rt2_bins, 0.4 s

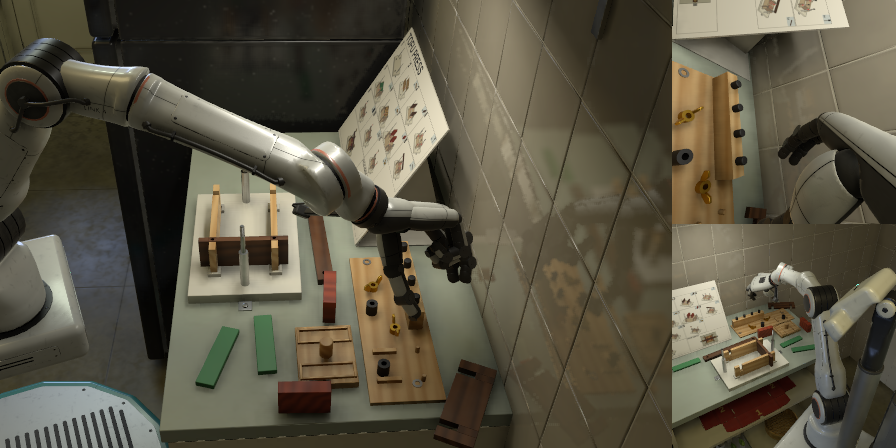R 713 -407 117, 22 -48 -85, 93 36 4, 92, tips 22 9 177, 34 121 178, 9 123 178, -14 57 94, -30 55 84. Base. Camera 176 -1131 950, 34 70 -62, 91 -41 3

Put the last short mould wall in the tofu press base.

0 117 107 122 152 139 76 115 128 131 128 128 124 128 128 123 128 128 128 128 128 128 128 128 128 128
